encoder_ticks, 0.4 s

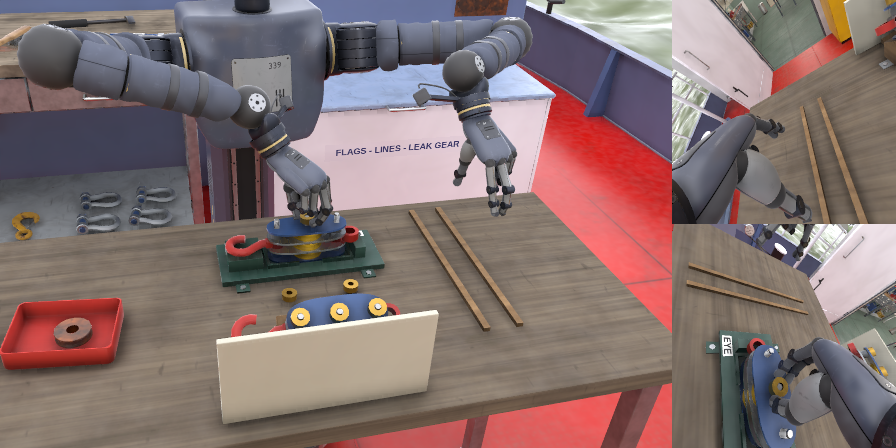R joints 115 31 -113 128 -114 47 -116, 419 -2 96, 0 0 -100, 70 71 0, 21, tips 15 27 124, 24 64 126, 6 63 125, -10 41 66, -21 39 59. L joints 106 69 -98 122 65 -75 64, 512 291 143, 2 0 -100, -99 -13 -2, 96, tips 16 12 123, 24 -106 124, 7 -106 126, -10 -40 66, -21 -39 60. Torso joints 639. Base. Camera 1387 -341 734, -78 32 -54, 35 93 4
3355,2404,758,3502,753,2584,728,21,15,27,124,24,64,126,6,63,125,-10,41,66,-21,39,59,3256,2838,939,3441,2790,1193,2779,96,16,12,123,24,-106,124,7,-106,126,-10,-40,66,-21,-39,60,639,0,0,2048

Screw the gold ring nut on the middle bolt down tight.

3360,2333,778,3523,704,2765,1037,4,16,38,121,23,57,124,6,58,123,-10,41,61,-20,40,55,3256,2838,939,3441,2791,1193,2778,96,15,12,123,24,-106,124,7,-106,126,-10,-40,66,-21,-39,59,639,0,0,2048
